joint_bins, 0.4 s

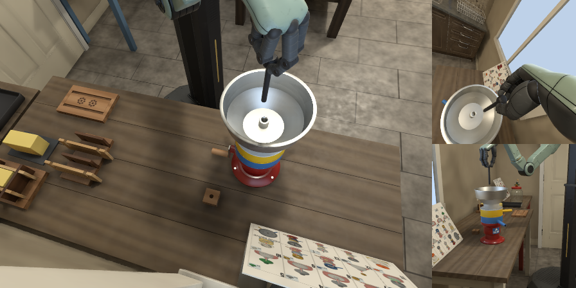R joints -78 48 101 3 -109 -3, 186 660 512, 1 3 -100, 11 99 3, 17, tips 20 35 149, 31 72 150, 9 71 150, -13 51 68. Torso joints 779. Base. Camera 476 863 847, -27 -38 -88, -74 67 -6

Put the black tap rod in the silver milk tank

122 103 128 123 153 130 5 128 128 128 128 128 128 128 128 128 128 128 128 128 128 128 128
